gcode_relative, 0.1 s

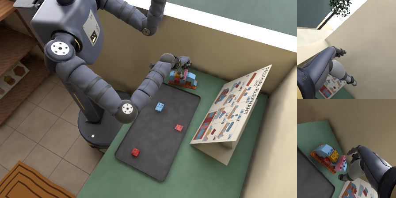R 566 4 892, 46 -7 -88, 13 99 -1, 52, tips 15 2 124, 15 95 125, 6 44 71, -10 41 62, -22 40 56. L 601 9 1360, 30 -95 -1, -95 -30 5, 96, tips 15 12 123, 21 -106 124, 4 -106 125, -13 -107 122, -28 -104 102. Camera 520 -726 1785, -12 51 -85, 99 14 -5

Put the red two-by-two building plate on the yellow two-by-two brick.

T1 G91 G1 X0.2 Y-0.3 Z5.7 A0.0 B0.0 C0.0 S51.0
